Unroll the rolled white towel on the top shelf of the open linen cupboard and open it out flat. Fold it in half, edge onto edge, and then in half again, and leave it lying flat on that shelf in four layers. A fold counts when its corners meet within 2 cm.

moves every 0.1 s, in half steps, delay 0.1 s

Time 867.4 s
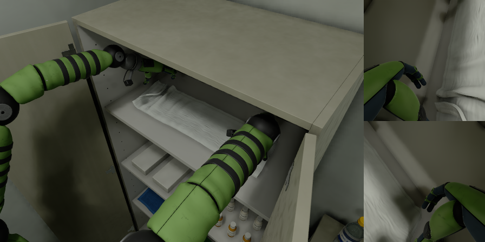C542 R560657392532593517522476594089t515489643i523593644m506593644e482606282 L471656483513581557402518497100t515517644i523402643m506402644e373609384

R503498521499458464500t500508502i500494500m500497499 L516516523529546509500t500487500i500512500m500512500
R509504527497456465500t500504501i500496500m500496500 L514514522527542509500t499493498i500512500m500512500
R515508529493456463500t500503500i500496500m500496500 L511512519521536508500t500499499i500512500m500512500
R519510529492456465500i500496500m500495500 L507508512515526505500t500498497i500512500m500512500
R519510529491456464500t500502500m500496500 L504502506t500496499i500511500m500511500
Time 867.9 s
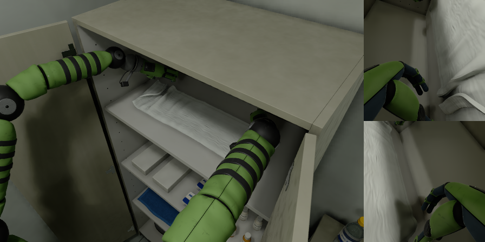C542 R564657399550581529481478596078t515494644i523587644m506588644e490611280 L475659489527570566405508531064t515504645i523424644m506424644e370615394

R520510527492456465500t500505501i500495500m500495500 L500500500504506502500t500494501i500505500m500505500
R520510527491458467500t500505501m500496500 Lt500490501i500504500m500503500
R517510524492462470500t500505501i500497500m500496500 L499498497t500489501
R513506519493472477500t500507502i500495500 Lt500489501i500501500
R507502512496480485500t500501500i500499500 Lt500492502i500506499m500504499
